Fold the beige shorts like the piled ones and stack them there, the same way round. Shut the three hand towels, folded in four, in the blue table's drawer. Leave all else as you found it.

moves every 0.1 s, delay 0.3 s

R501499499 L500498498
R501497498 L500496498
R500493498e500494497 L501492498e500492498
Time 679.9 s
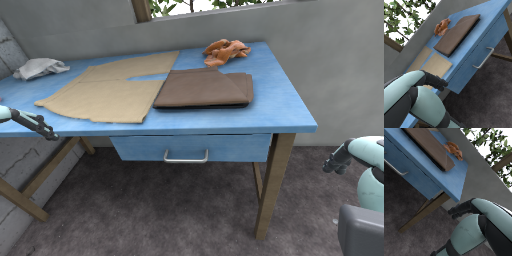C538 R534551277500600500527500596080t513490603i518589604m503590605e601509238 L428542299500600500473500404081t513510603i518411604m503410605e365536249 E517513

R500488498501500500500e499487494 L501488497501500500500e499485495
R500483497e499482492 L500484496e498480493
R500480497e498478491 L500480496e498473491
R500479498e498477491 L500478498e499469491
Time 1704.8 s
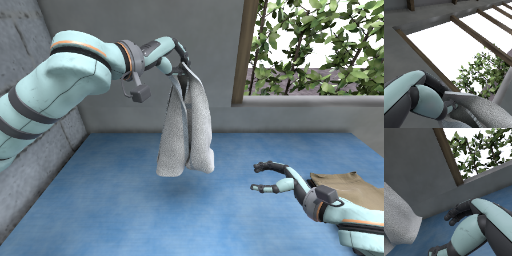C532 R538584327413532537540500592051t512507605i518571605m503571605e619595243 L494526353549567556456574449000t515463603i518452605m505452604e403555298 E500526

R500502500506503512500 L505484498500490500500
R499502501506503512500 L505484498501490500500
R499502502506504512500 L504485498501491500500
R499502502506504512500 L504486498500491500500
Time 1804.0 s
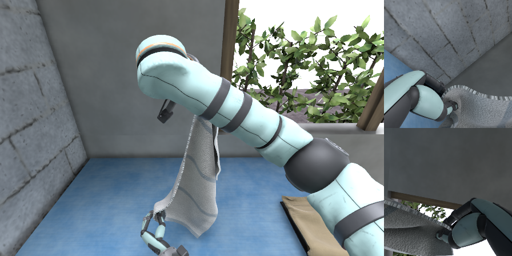C527 R510529362574552544468470590000t516533604i518544605m503538605e548547309 L471622346508483598600500492000t514463602i518456605m508454604e437630254 E500526

hold
hold
hold
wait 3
R502499498501500501500 L500497499501501502500
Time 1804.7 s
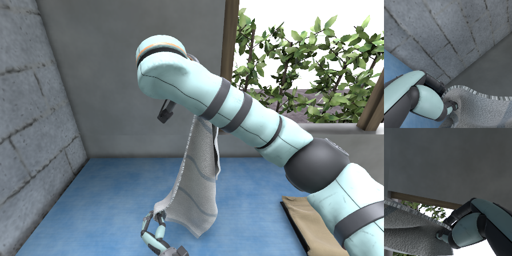C527 R510529362574552544468470590000t516533604i518544605m503538605e548547308 L471622346508482598600500492000t514463602i518456605m508454604e437630254 E500526

R503499497501500502500 L499496499501502504500
R504500496501499503500 L499494499501502506500
R504500496502499503500 L498493500502503508500
R505500496502499503500 L498493500502503510500
R505501497502499504500 L498493500502503510500
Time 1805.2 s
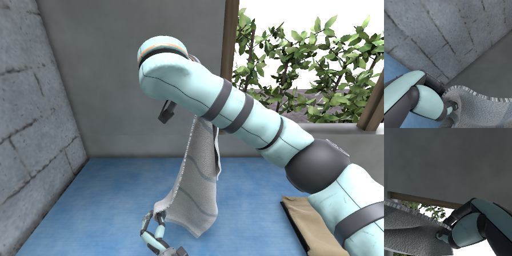C527 R511529362572553544468469589000t516533604i517544605m503538605e550548309 L471622346511482598599504490000t514463602i518456605m508454604e435630254 E500526

R505501497502499504500 L498493500502503509500
R506500496502499504500 L498492500502503509500
R506501496502499504500 L497492500502503509500
R505501496502499504500 L497493500502504509500t505467477
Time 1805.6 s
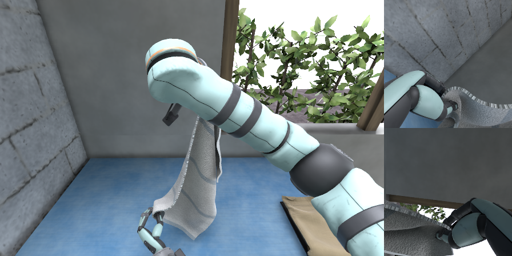C527 R513530361569555547468464588000t516533604i517544605m503538605e553550309 L471619346518481597597519486000t514463602i518456605m507454604e430629255 E500526

R505501496502499504500 L498493500503504509500
R506501497502499504500 L498493500503503509500
R506501497502499504500 L497492500502503510500
R506501496502499504500 L497492500502503510500
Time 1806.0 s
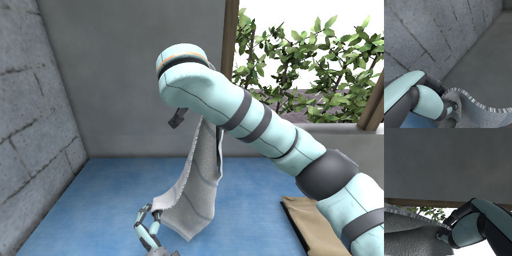C527 R515531360564558550469460586000t516533604i517544605m503538605e556553309 L469616347525481595593532482000t514463602i518456605m507454604e424628256 E500526

R505501496502499504500 L497492500502503509500
R505501497502499504500 L497492500502503509500
R506502497502499504500 L497492500502503509500
R507502496502499503500 L498493500502503509500
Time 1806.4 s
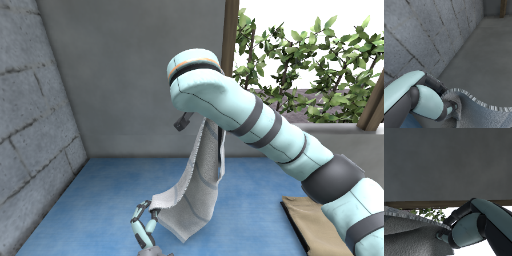C527 R517533359560560553470455584000t516533604i517544605m503538605e560556309 L468614347532482593586546479000t514463602i518456605m507454604e417626257 E500526

R506501496502499504500 L498493500502503509500
R506501497502499504500e511502499 L497492500502504509500
R506502497502499504500e512501498 L497492501502504509500e483489507
R506502497502499504500 L497492501502503509500e484489507
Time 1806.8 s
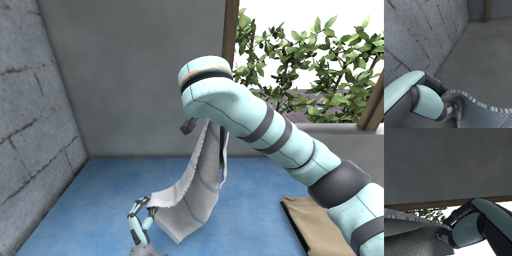C527 R519534358555562556471451582000t516533604i517544605m503538605e563558308 L467611347539485591578558476000t513463602i518456604m507454604e411623258 E500526

R506502497502499504500 L497492500503503510500
R507503497502499504500 L497493500502503510500
R507502496502499504500 L497492501502503509500
R507502496502499504500 L497492500502503509500
